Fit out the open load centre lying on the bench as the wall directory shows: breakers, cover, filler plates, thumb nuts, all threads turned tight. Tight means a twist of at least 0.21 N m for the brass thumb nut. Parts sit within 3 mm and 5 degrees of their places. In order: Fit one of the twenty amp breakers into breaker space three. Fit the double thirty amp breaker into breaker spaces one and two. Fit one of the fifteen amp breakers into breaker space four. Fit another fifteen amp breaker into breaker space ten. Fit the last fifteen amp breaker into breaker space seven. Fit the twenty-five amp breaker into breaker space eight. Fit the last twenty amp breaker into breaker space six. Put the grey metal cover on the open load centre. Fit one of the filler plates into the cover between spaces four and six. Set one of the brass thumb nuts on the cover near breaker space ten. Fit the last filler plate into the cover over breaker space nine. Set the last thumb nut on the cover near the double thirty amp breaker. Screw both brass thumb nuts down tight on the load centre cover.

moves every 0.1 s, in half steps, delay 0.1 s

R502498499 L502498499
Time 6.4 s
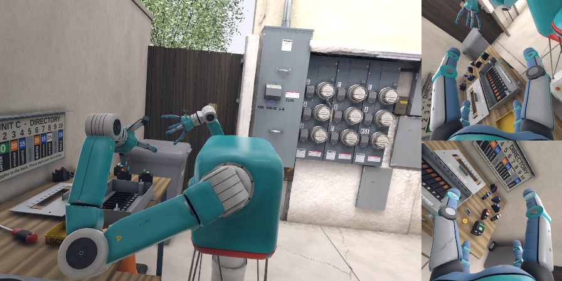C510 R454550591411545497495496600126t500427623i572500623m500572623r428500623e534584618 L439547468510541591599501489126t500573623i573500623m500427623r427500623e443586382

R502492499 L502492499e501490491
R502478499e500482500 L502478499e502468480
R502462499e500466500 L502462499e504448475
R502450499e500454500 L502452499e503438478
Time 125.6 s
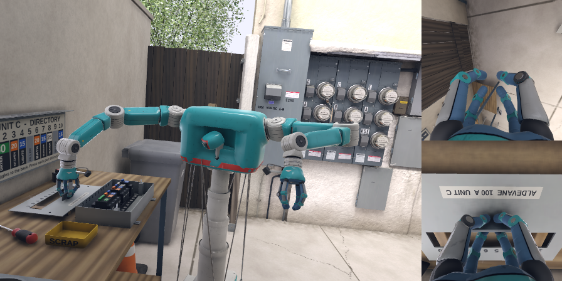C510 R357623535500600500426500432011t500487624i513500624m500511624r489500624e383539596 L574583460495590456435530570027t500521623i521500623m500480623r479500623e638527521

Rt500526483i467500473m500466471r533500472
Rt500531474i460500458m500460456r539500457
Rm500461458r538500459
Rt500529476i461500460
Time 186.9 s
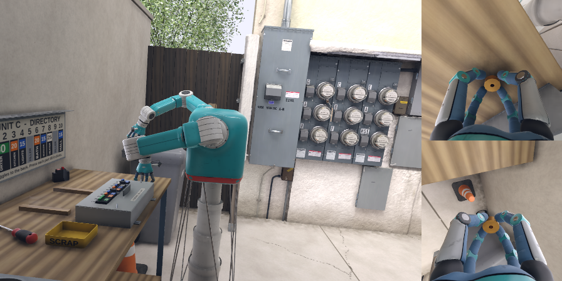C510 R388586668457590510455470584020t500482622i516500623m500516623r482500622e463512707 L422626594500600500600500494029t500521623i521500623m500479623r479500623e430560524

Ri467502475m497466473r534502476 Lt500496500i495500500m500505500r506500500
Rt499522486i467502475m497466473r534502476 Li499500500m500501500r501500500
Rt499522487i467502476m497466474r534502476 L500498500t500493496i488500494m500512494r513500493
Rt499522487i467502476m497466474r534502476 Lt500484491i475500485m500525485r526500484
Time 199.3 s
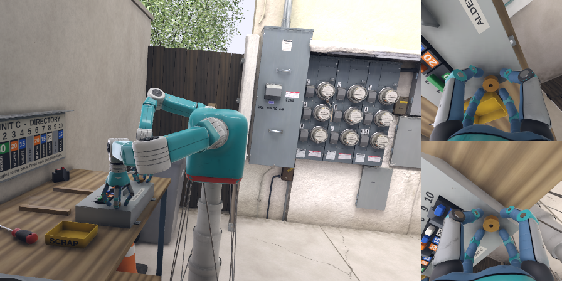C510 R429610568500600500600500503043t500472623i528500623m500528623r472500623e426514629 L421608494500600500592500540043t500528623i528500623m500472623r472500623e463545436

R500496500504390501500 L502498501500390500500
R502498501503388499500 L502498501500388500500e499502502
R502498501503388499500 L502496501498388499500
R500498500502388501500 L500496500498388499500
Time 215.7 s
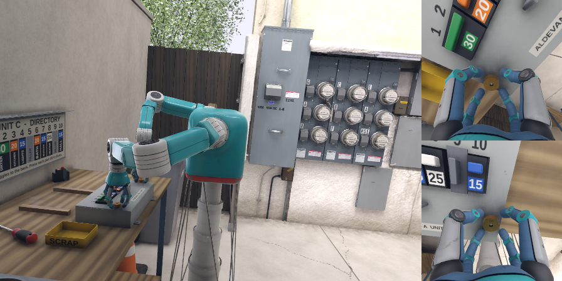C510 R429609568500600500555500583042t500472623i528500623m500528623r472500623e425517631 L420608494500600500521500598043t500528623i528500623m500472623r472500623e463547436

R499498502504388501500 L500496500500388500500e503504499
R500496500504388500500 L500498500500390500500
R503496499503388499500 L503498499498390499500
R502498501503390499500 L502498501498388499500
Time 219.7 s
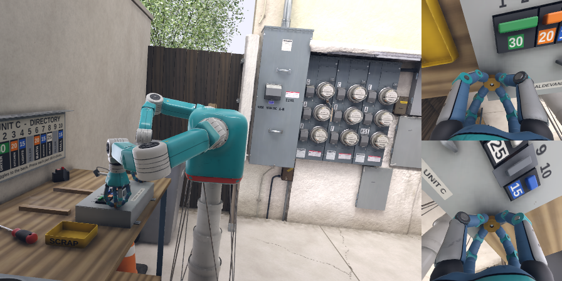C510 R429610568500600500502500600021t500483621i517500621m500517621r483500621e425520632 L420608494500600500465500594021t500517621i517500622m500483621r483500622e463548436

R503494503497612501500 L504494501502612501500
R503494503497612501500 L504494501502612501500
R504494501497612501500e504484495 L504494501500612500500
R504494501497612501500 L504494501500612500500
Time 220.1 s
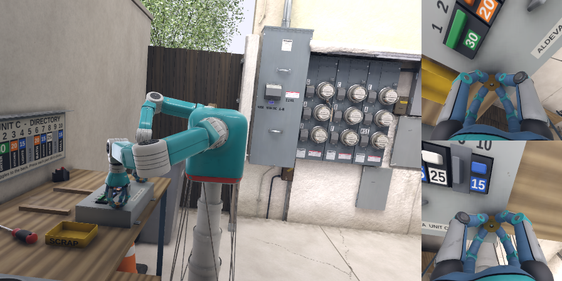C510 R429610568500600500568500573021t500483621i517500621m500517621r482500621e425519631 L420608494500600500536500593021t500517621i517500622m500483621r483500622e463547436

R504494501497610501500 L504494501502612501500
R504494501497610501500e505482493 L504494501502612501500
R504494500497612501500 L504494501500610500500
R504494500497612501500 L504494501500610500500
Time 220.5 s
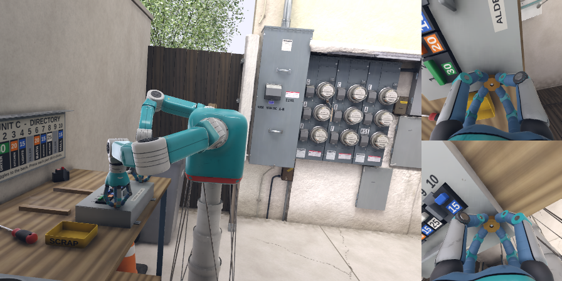C510 R429610568500600500599500489021t500483621i517500621m500517621r482500621e426515629 L420608494500600500597500526021t500517621i517500622m500483621r483500622e463545436

R504492500497612501500 L504494501502612501500e498484499
R503492499497610501500 L504494500502612501500
R503492499496610500500e507480486 L504494500500612500500
R503492499496594500500i470500478r530500479 L503494499500594500500
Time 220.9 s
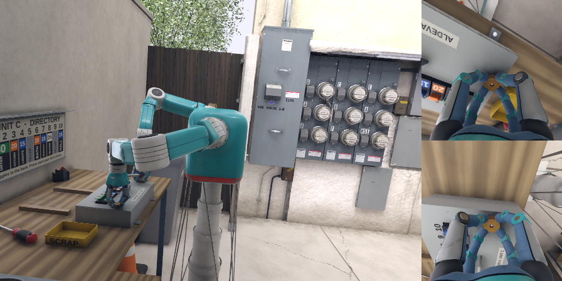C510 R429610568500600500559500419021t500483621i517500621m500517621r482500621e427512627 L420608494500600500584500446021t500517621i517500622m500483621r483500622e462542436

R503492499500552500500 L502494501500552500500i470500479r531500478
R503492499500516500500
hold
hold
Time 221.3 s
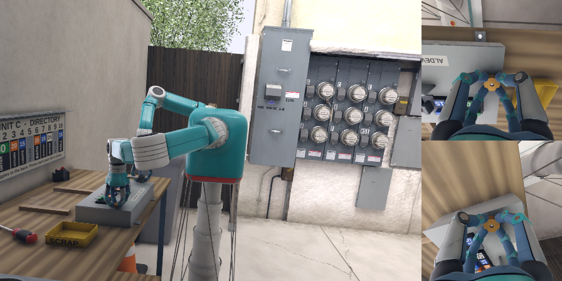C510 R429610568500600500539500408021t500483621i517500621m500517621r482500621e428511626 L420608494500600500570500428021t500517621i517500622m500483621r483500622e462542436

hold
hold
L504492501
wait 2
Rt500511494i480500488m501481489r520500489 Lt500487493i480500489m500519489r520500488
Rt500502499i496500499m500496499r504500499 Lt500498499i496500499m500504499r504500499
Rt500499500i501500500m500501500r499500500 Lt500501500i501500500m500499500r499500500
Rt500498500i502500500m500502500r498500500 Lt500502500i502500500m500498500r498500500
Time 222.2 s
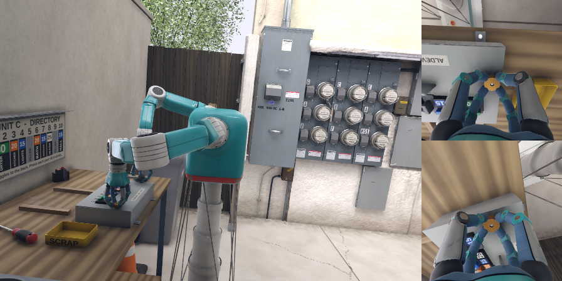C510 R429610568500600500539500408024t500481621i518500622m500519622r481500622e428510626 L420608494500600500570500428024t500519622i518500623m500482622r481500623e462542436

Rt500497499i503500499m500503499r497500499 Lt500503499i503500499m500497499r498500499
Rt500495500i506500500m500506500r495500500 Lt500506500i507500500m500494500r495500500
Rt500493501i507500501m500507501r494500501 Lt500507501i508500501m500493501r493500500
Ri506500501m500506501r494500501 Li507500501m500494501r494500501
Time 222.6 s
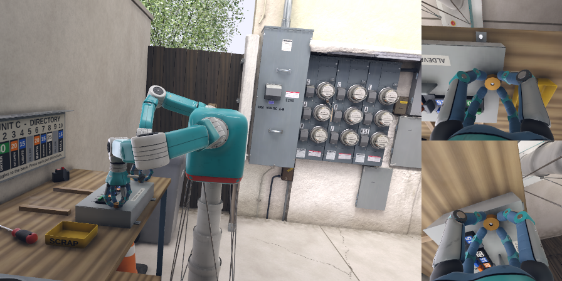C510 R429609568500600500539500408035t500476622i524500622m500524622r476500622e428510626 L420607494500600500570500428035t500525622i524500622m500476622r476500622e462542436

Rt500497501i504500501m500504501r496500501 Lm500496501
hold
R502498501500484500500t500499501 L500496500500484500500
R502498501502444501500i501500500r499500500 L500496500500442500500t500501500i501500500m500499500
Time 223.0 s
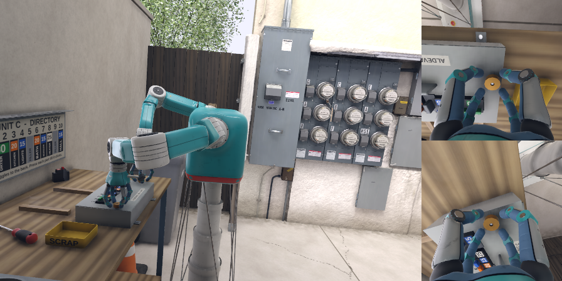C510 R429609568500600500543500410041t500473623i527500623m500527623r473500623e428510626 L420607494500600500573500432041t500527623i527500623m500473623r472500623e462542436

R502498501502408501500 L502498501500408500500
R502498501503396499500 L502498501500396500500
R501498503504394500500 L502498501498394499500
R502498501504394501500 L500498500498394499500
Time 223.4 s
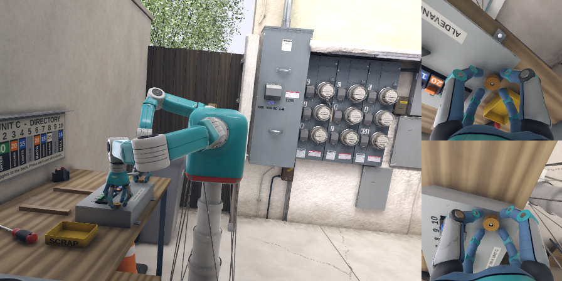C510 R429609568500600500592500461042t500472623i528500623m500527623r472500623e426514628 L420607494500600500600500498042t500528623i528500623m500472623r472500623e462543436

R502498501502392501500 L500496500500394500500
R502498501503392499500 L502496501500392500500
R502498501503394499500 L502498501498392499500
R500498500502394501500 L502498501498394499500
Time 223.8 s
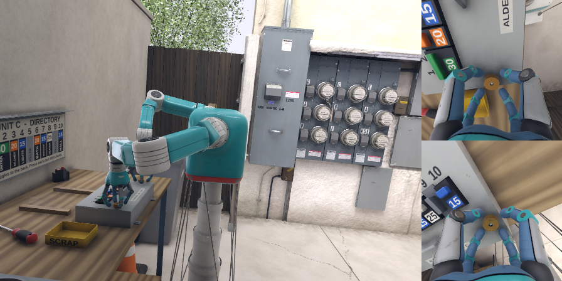C510 R429609568500600500592500539042t500472623i528500623m500527623r472500623e425517630 L420607494500600500571500570043t500528623i528500623m500472623r472500623e462545436

R500498500502394501500 L503498499498394499500
R502498501503392499500 L503496499499394502500e503502499
R502496501503392499500 L500496500499392502500
R502496501502394501500 L500496500498392499500
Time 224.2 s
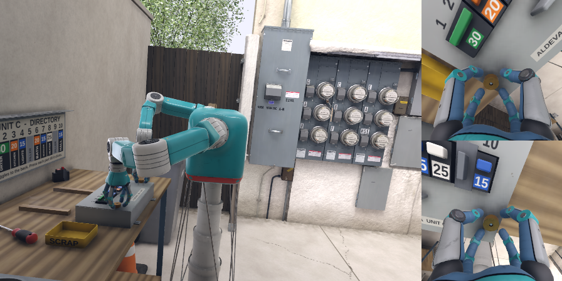C510 R429609569501600500535500594042t500472623i528500623m500527623r472500623e425519632 L420607494500600500499500600043t500528623i528500623m500472623r472500623e463547436

R502498501502394501500e499502502 L502498501498394499500
R502498501504394501500 L502498501500394500500
R500498500502392501500 L503498499500394500500
R502498501503392499500 L503498499498392499500
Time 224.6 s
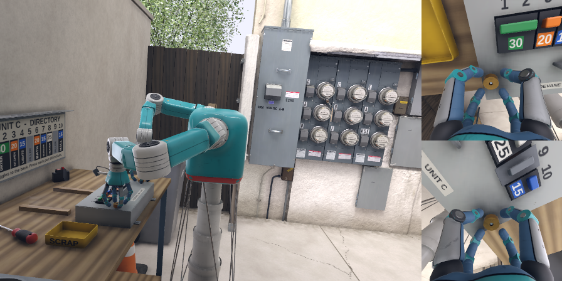C510 R429609568500600500458500591042t500472623i528500623m500527623r472500623e425520633 L420607494500600500428500569043t500528623i528500623m500472623r472500623e463549436

R500498500503394499500 L500496500498392499500
R501498498503394499500 L500498500500394500500
R503498499502394501500t500502500i498500500m500498500r502500500 L503498499499394502500t500499500i498500500m500501500r502500500
R502496501502392501500t500510497i487500496m500487496r513500496 L502496501498394499500t500492498i487500496m500512496r513500496
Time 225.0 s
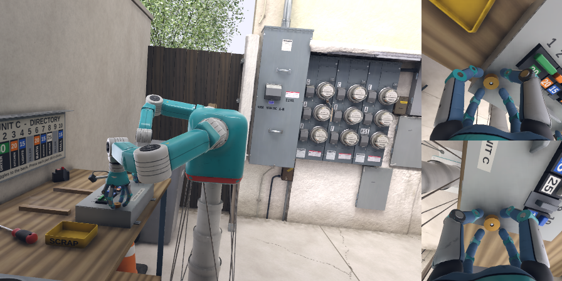C510 R429609568500600500406500533041t500472623i528500623m500527623r472500623e424523634 L420607494500600500400500496042t500528623i528500623m500472623r472500623e464551436

R502496501504392500500t500504500i496500500m500496500r504500500 L502496501498394499500t500496500i496500500m500504500r504500500
R500498500504394500500t500506498i491500497m500491497r509500497 L502498501498392499500t500499500i499500500m500501500r502500500e503506499
R503498499503410499500t500511495i485500493m500485493r515500493 L502498501500410500500t500494498i491500497m500508497r509500497
R502498501500450500500t500520490i474500485m500474485r526500485 L502498501500450500500t500497501i497500501m500502501r503500501
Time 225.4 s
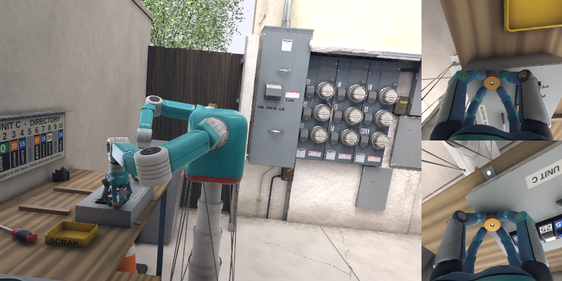C510 R429609568500600500409500459024t500481621i519500621m500518621r482500620e424524634 L420607494500600500430500429031t500523622i521500622m500479621r480500622e464553436

Rt500520489i471500481m500471481r527500482
Rt500515492i476500486m500476486r522500487 Lt500502501i502500501m500496502r498500501
Rt500516491i475500484m500475484r523500486 Lt500493496i487500494m500511495r513500494
Rt500517490i473500483m500473483r525500484 Lt500483491i475500485m500525486r525500485
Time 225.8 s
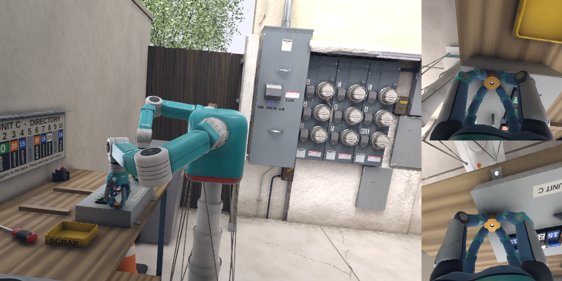C510 R429609568500600500412500453021t500483620i518500620m500517620r484500620e424524634 L420607494500600500435500424028t500521623i520500623m500479623r481500623e464553436

Rt500518489i472500482m500472482r526500483 Lt500480488i470500480m500529481r530500479
Lt500487493i479500487m500519489r522500487
R504496501500516500500 L500496500500516500500i479500488m500518490
R504496501500558500500e501490496 L500496500500558500500
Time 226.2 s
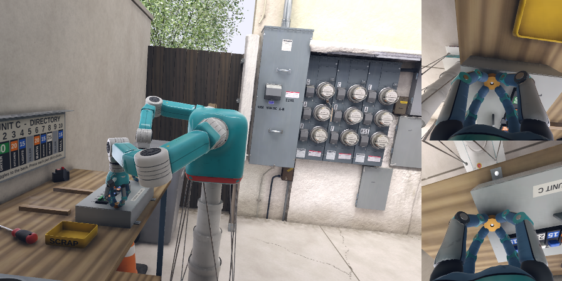C510 R429609568500600500410500457021t500483620i518500620m500517620r484500620e424524634 L420608494501600500431501428021t500518621i518500621m500483621r483500622e464553436

R502496501497592501500 L500496500501592503500
R502496501497606501500 L500496500501604503500t500485492i476500485m500521488r524500485
R502496501497608501500 L500496500500608500500t500483490i473500482m500524485r527500481
R502496501497606501500 L500498500500608500500t500481489i470500480m500526483r530500479
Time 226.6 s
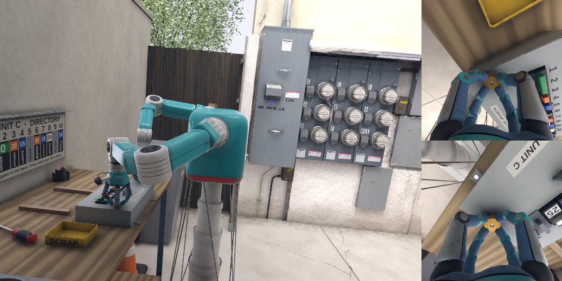C510 R429609568500600500402500519021t500483620i518500620m500517620r484500620e424523634 L420607494500600500402500482020t500517621i517500621m500484620r483500621e464551436

R502496501497608501500e502490494 L500502500502606501500t500487492i474500482r526500482
R502496501497608501500 L500502500502606501500i473500481m500525482
R501496503497608501500 L500502500502608501500t500486491i472500481m500526482r527500481
R501496503496608500500 L499502502502608501500
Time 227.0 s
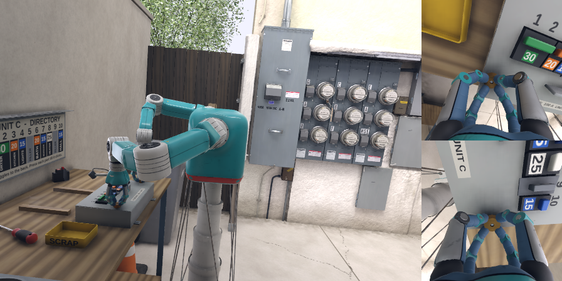C510 R429610568500600500445500584021t500483620i518500621m500517620r484500620e424521633 L420607494500600500419500558015t500514619i516500621m500485620r485500620e463549436

R501496503497608501500e502490494 L499502502502608501500
R501496503498606499500 L499502502502608501500
R501496503498606499500i471501481m501473482r525501484 L501502503502606501500
R501496503497608501500e504486491 L501502503502606501500
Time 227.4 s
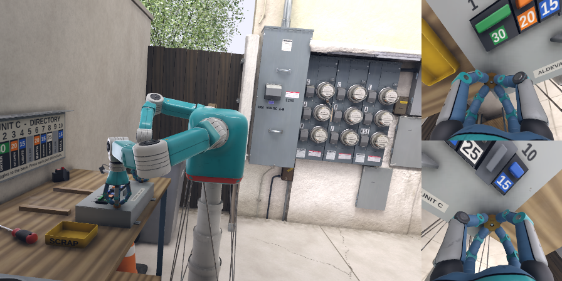C510 R429610568500600500531500595021t500482621i518500621m500517620r484500620e425520632 L420607494500600500495500600015t500514619i516500621m500485620r485500621e463547436

R501494503497608501500 L501502503502608501500
R501494503497608501500 L501502503502608501500
R501496503497608501500 L501502503501608498500
R501494503497608501500e505482493 L501502503503608499500
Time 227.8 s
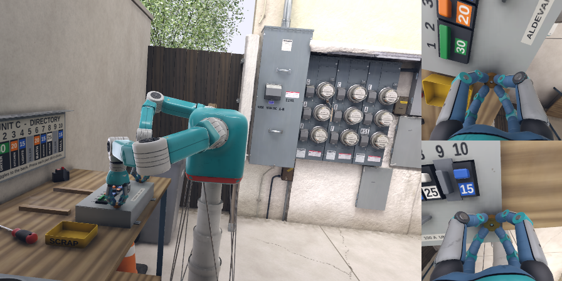C510 R429610568500600500590500543021t500483621i518500621m500517620r483500620e425517631 L420607493500600499568501573015t500514619i516500621m500485620r485500621e463545436

R501494503498608499500 L503502503503608499500
R501494503498608499500 L503502503502610501500
R501494503497608501500 L503502503502610501500
R502494501497608501500i473501481r526501482 L503502503503608499500
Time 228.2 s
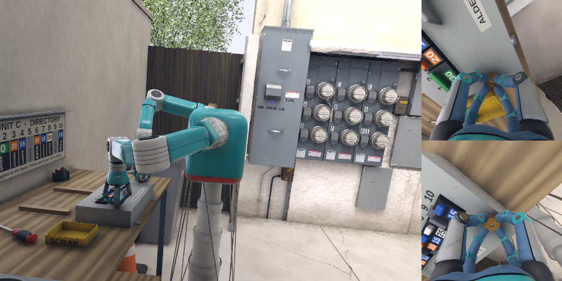C510 R429610568500600500594500466021t500483621i517500621m500517620r483500620e426515629 L420607493499600500600501502015t500514619i516500621m500485620r485500620e463543436

R502494501497610501500e507480486 L503502503501610498500e495490502
R502494501498610499500 L505502504500612500500
R502494501498594499500 L506502502502596501500
R497494501499554502500i476501484m501475482r530501480 L506504502501554498500
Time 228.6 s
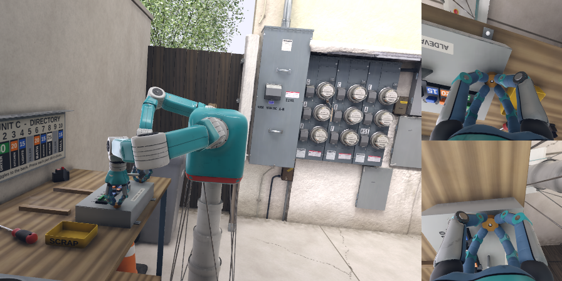C510 R429610568500600500546500411021t500482621i516500620m500516620r481500621e427511627 L420606494499600500575501434016t500515620i516500621m500486620r485500621e462541436

hold
R499496502500506500500 L506506500501506498500
hold
hold
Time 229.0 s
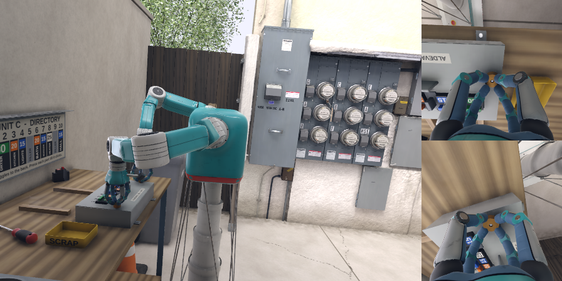C510 R429610568500600500539500408022t500482621i516500620m500517621r481500621e428511626 L420606494499600500569501428015t500515620i516500621m500486620r485500621e462541436

Rt500512494i484500492m500483491r519500490 Lt500486491i474500482m500523484r526500482
Rt500502499i497500499m500497499r504500499 Lt500494496i485500491m500512492r514500491
Rt500499500i501500500m500501500r499500500 Lt500507502i503500500m500495501r497500500
R500496500t500497500i502500500m500502500r498500500 Lt500513503i512500502m500486503r487500502
Rt500496500i503500500m500502500r497500500 Lt500514504i514500503m500484504r485500503
Rm500502500r497500500 Li513500503m500488503r484500504
Ri502500500 Lt500503501i505500501m500495501r493500502
